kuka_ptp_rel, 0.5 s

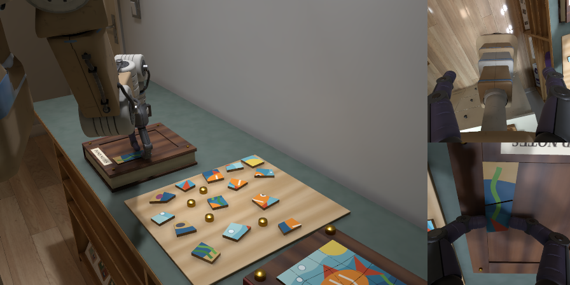R joints 24 6 10 72 8 -97 -36, 430 -382 53, 0 0 -100, 96 28 0, 28, tips 0 -24 130, 0 21 131. L joints 116 -15 -94 91 -79 24 -73, 282 -31 330, 0 0 -100, 0 -100 0, 126, tips 0 75 146, 0 -74 147. Torso joints 663. Base. Camera -551 -323 551, 87 -23 -44, -27 -96 -3

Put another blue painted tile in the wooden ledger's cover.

R: GRIP(34.0)
R: SET_thumb({thumb_x 0.0, thumb_y -9.3, thumb_z 3.7})
R: SET_index({index_x 0.0, index_y 14.3, index_z 5.2})
